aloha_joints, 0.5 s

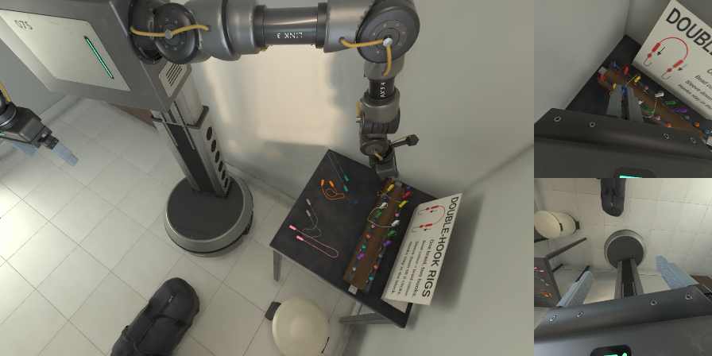R joints 114 4 -92 136 -72 17 -135, 313 -47 1188, 0 0 -100, 0 -100 0, 110. L joints 33 103 -121 93 -2 -28 -1, 11 834 947, -6 59 -81, 99 11 0, 7. Torso joints 890. Base. Camera 524 557 1689, -47 -15 -87, -25 97 -3
[0.583, 1.801, -2.120, 1.615, -0.034, -0.485, -0.012, 0.07, 1.996, 0.070, -1.601, 2.378, -1.256, 0.289, -2.363, 1.00, 0.890, 0.000, 0.000, 0.000]

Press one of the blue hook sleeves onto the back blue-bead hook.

[0.422, 1.452, -2.130, 1.276, -0.264, -0.742, 0.472, 0.04, 1.997, 0.070, -1.600, 2.377, -1.256, 0.291, -2.364, 1.00, 0.889, 0.000, 0.000, 0.000]
